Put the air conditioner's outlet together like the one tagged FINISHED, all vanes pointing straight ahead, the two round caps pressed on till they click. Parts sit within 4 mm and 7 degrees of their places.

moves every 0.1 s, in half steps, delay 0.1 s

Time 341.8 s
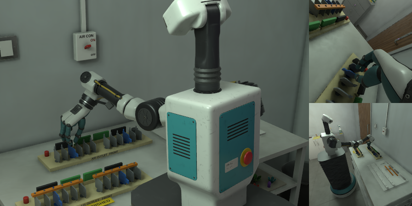C521 R429684635486599506428494431012t515533624i524560625m506560625r490540566l479539560e504636594

R501526497502500499500
R502516495
hold
hold
Rt500503500i500497500m500498500
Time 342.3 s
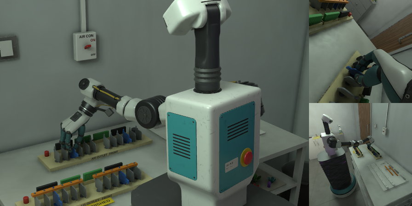C521 R429689635486599507428495431012t515533624i524560625m506560625r490540566l479539560e504635594

Rt500504500i500496500m500496500
Ri500495500
Rt500504500i500495500m500497501
R500496496500500500500t500503500i500495500m500496500
Rt500504500i500495500m500496500
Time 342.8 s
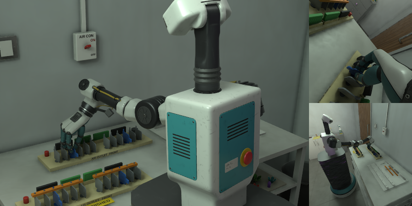C521 R429690635487599506428495431002t515538624i524555626m506555625r490540566l479539560e504635594

Rt500501499i499499499m500500499
R503496497t500506498i499498499m500499499r500500499l500500499
Rt501510496i499497498m500497498r500500497l501500497
Rt501511496i499495498m500495498
Rr500500497l501501497
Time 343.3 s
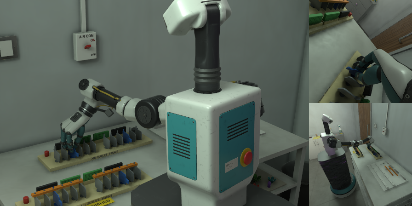C521 R429690635487599506428495431000t515539624i524553625m506554625r490540564l479539558e504635594

R500496496500512500500t501509497r500500497l501501497
R500496496500526500500
R501496493500524500500r500500497l500500498
R502494495500512500500
R501496497r500501497l500500498
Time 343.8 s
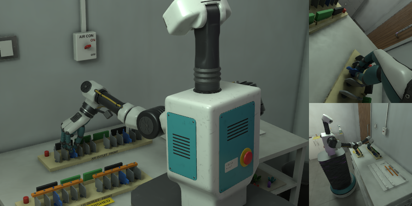C521 R428690634487599508419494441000t515540624i524553625m507554625r490540560l479540554e506644590

hold
Rt501508497
Rt500504499i499498499m500498499r500500501
Rt500499500i500501500m500501500r500499501l500500501
Rt500498500i500503500m500503500
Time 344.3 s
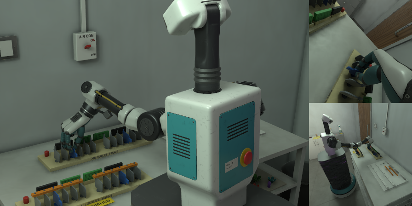C521 R428690635488599508419494441000t515539624i524553625m507554625r490540558l479540552e506644590

Rt500496500i500505500m500505500
hold
Rt500498500i500504500m500503500r500500502l500500502
Rt500499500m500502500r500500503l500499504
Rt500499500
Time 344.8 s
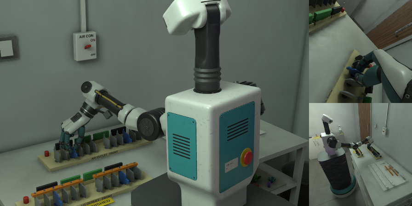C521 R429690635488599508419494441009t515535624i524559625m507559625r490540560l478540554e506644590

R501482497r500500502l501500504
R501462497r500500502l501500502
R501446497t500499500r500500502l501500502
R500444496r500500502l500500501
R500460496r500500502
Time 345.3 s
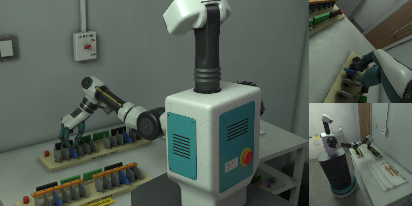C521 R429684635488599508419494441011t515534624i524560625m507560625r490540563l479539559e506643590

hold
Rr500501501
Rr500501501
hold
R501496497i500501500
Rt500495502i500507502m499497498
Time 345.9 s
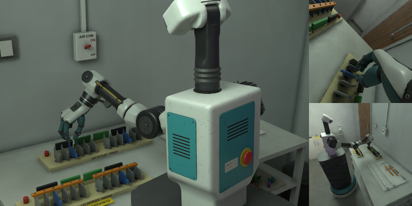C521 R429679634488599508419494441012t515533624i524560625m507560625r490540566l479539559e505642590

Rt499481503i498522503m498487486
Rt500468502i497533502m499481466
Rt501464498i495535497m501487457
Rt501472496i495523495m501498467
Ri494511496m501502484
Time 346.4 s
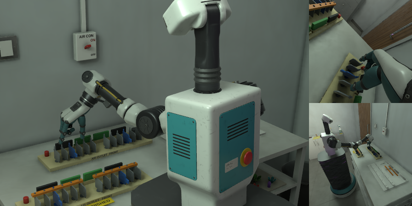C521 R429679635488599508419494441062t515494625i519600626m506542579r490540566l479539559e505642590

hold
Ri498505498
R504496498500502500500t500505501i500495500
R518496510499508498500t500511501i500488500
R537496523497514499500t500514501i500490500
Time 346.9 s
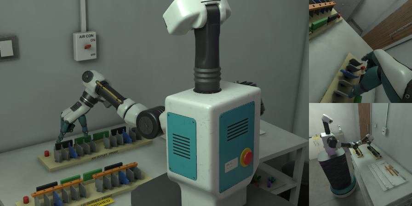C521 R430679635488599508418495443060t515494624i515595627m507543575r490540566l479539559e506643590

R559496539493522499500t500512497i500495498
R574500548490530498500t500511491i500492487
R589504556492536497500t501513483i501489482
R594506557492536497500i501490485
R598506557490536498500t500511491i501491493
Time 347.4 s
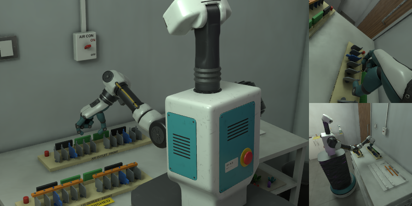C521 R447680647491600504407493464033t517513612i516579611m507543575r490540566l479539559e516652594

R599506554490536498500t500510497i501490499
R601506553492536497500t501510499i501495500
R603506552492536497500t500502499i500495500
R602506551492536497500i500497500
R604506550494536496500t500498500
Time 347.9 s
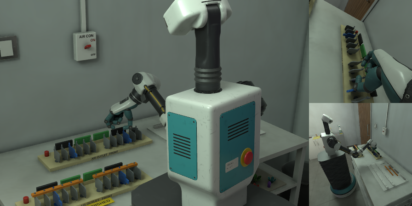C521 R473682662494600499400493497016t517524606i517569608m507543575r490540566l479539559e537661602

R602504546494534496500t500502500
R604504545495534498500t501504500
R606506544495534498500t500501499i500497499m500500499
R607506544497534497500t500502500i500499500
R607506542497534497500t500501500i500498499
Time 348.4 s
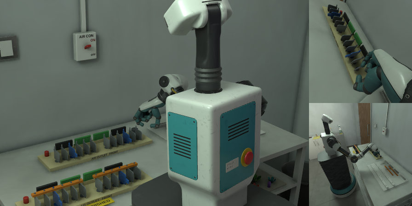C521 R500685675495600495404497528014t517526606i517566608m507543574r490540566l479539559e561663607

R607506542497534497500i500501500
R607506542497534497500m500500501
R607506542497534499500
R608506539497532499500
R608504539499532498500
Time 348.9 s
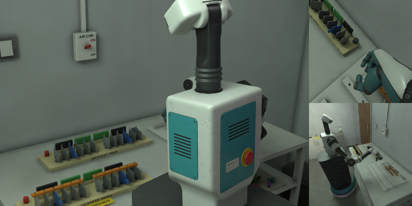C521 R528687687495600493417499556013t517527606i517566608m507543575r490540566l479539559e586658609

R608504539499534498500
R609506538499534498500
R607506537500532500500
R608506539502532499500
R608506539502534499500
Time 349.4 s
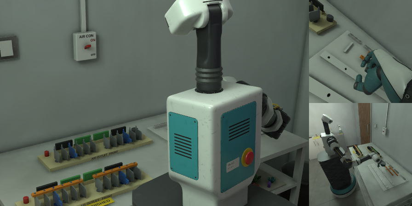C521 R559690699493600494439500579013t517527606i517566608m507543575r490540566l479539559e607645608

R605508538502534499500
R600510536502532499500
R590512534502528499500
R570516523502522499500
R547518516502516499500
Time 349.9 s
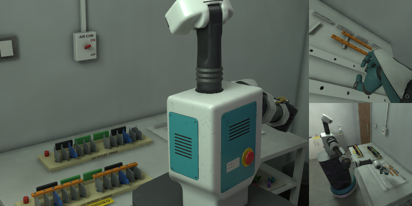C521 R583694709492600497462500592013t517527606i517566608m507543575r490540566l479539559e610641608

R525512506
hold
hold
hold
hold
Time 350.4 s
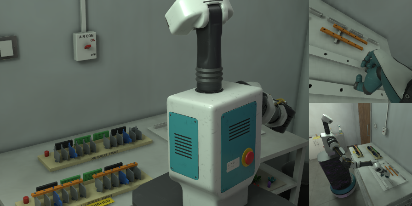C521 R586696710492600498465499594013t517527606i517566608m507543575r490540566l479539559e608642609

hold
R498492496
hold
R500492496500502500500
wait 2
B500500501
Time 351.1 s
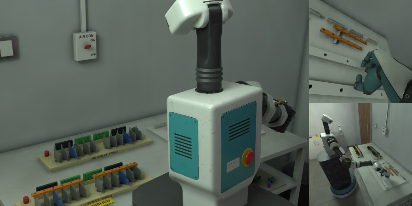C521 R586695710492600498466500594013t517527606i517566608m507543575r490540566l479539559e609641609

B497496507
B493489519
B488481532
B484475542
R501498497 B481470549
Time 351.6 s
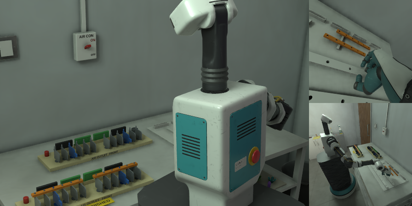C521 R577695715493600497458500591013t517527606i517566608m507543575r490540566l479539559e608641616

B481469551
B482470549
B485474543
B488480534
B492488521
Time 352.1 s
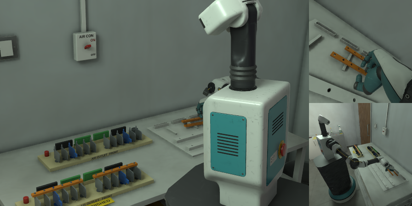C521 R558695723493600496443500582013t517527606i517566608m507543575r490540566l479539559e605641630

hold
hold
hold
hold
hold
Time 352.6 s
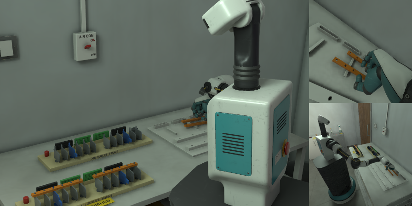C521 R556695723493600496442500582013t517527606i517566608m507543575r490540566l479539559e605641631

hold
hold
hold
R499512494
R498528495500498500500
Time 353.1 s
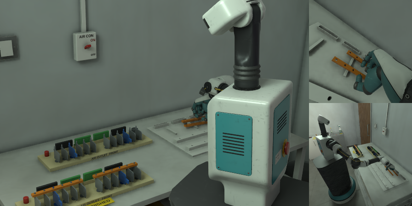C521 R557696723493600496442500582013t517527606i517566608m507543575r490540566l479539559e605642631

R498530495
R500520496
R500508496500500500500
hold
hold
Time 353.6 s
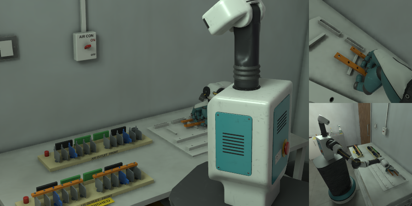C521 R556702723493600495442500581013t517527606i517566608m507543575r490540566l479539559e602645631

hold
hold
hold
hold
Rt500505500i500495500
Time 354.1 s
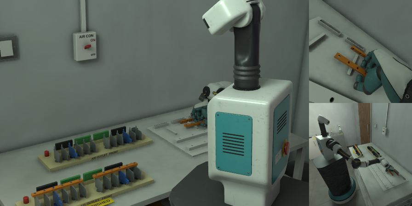C521 R556702723493600495442500581013t517527606i517566608m507543575r490540566l479539559e601645631

hold
Ri500495500
Ri501495500
Rt500501500i500495500
Rt501502500i501495500
